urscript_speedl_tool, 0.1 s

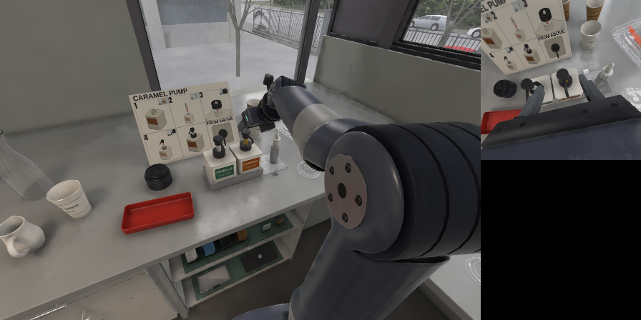R 38 340 583, -29 71 65, 91 -1 42, 71. Base. Head -10 40. Camera 590, 0 64 77, 100 0 0

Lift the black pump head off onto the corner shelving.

speedl(in_tool([-0.005, 0.010, 0.110, -0.06, 0.00, 0.07]), a=5)
rq_move(128)
set_base([0.000, 0.000, 0.00])
set_head([0.00, 0.00])
